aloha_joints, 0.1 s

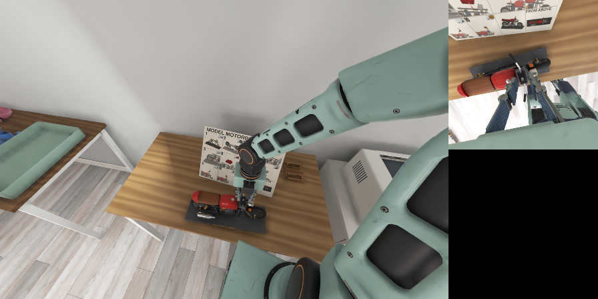R joints 7 18 50 140 -26 32 51, 265 192 218, 0 0 -100, 23 -97 0, 29. Torso joints 450. Base. Camera -8 165 803, 60 25 -76, 38 -92 0
[0.120, 0.308, 0.873, 2.440, -0.462, 0.550, 0.894, 0.21, 0.450, 0.000, 0.000, 0.000]

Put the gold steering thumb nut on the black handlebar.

[0.319, 0.224, 0.973, 2.406, -0.316, 0.634, 0.655, 0.32, 0.450, 0.000, 0.000, 0.000]
